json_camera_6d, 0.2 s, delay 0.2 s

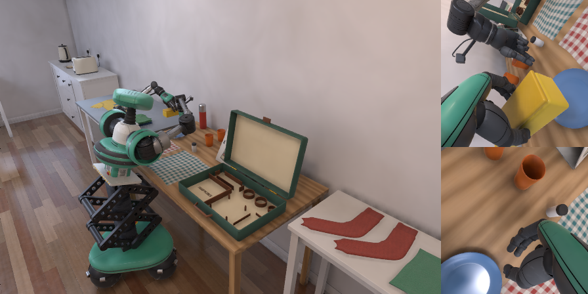R -262 -145 2130, -36 58 73, 66 71 -23, 19, tips 15 29 124, 23 64 125, 6 64 125, -10 40 66, -22 39 60. L -359 -282 2234, 42 75 51, -59 -20 78, 55, tips 16 -11 125, 24 -81 126, 6 -82 125, -10 -42 56, -22 -42 51. Base. Camera 973, -1 -88 -47
{"right": {"position": [-0.262, -0.145, 2.130], "rotation": [0.654, -0.400, 0.642, 0.664, 0.710, -0.234], "gripper": 0.019, "thumb": [0.015, 0.029, 0.124], "index": [0.023, 0.064, 0.125], "middle": [0.006, 0.064, 0.125], "ring": [-0.010, 0.040, 0.066], "little": [-0.022, 0.039, 0.060]}, "left": {"position": [-0.359, -0.282, 2.234], "rotation": [-0.688, 0.630, -0.359, -0.590, -0.200, 0.782], "gripper": 0.055, "thumb": [0.016, -0.011, 0.125], "index": [0.024, -0.081, 0.126], "middle": [0.006, -0.082, 0.125], "ring": [-0.010, -0.042, 0.056], "little": [-0.022, -0.042, 0.051]}, "base": [0.000, 0.000, 0.000]}

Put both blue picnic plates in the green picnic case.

{"right": {"position": [-0.288, -0.152, 2.165], "rotation": [0.773, -0.309, 0.555, 0.527, 0.799, -0.290], "gripper": 0.020, "thumb": [0.014, 0.030, 0.124], "index": [0.023, 0.064, 0.125], "middle": [0.006, 0.064, 0.125], "ring": [-0.010, 0.040, 0.066], "little": [-0.021, 0.039, 0.060]}, "left": {"position": [-0.359, -0.282, 2.234], "rotation": [-0.688, 0.631, -0.359, -0.590, -0.200, 0.782], "gripper": 0.041, "thumb": [0.016, -0.036, 0.121], "index": [0.023, -0.069, 0.124], "middle": [0.006, -0.070, 0.123], "ring": [-0.011, -0.042, 0.056], "little": [-0.021, -0.042, 0.051]}, "base": [0.000, 0.000, 0.000]}
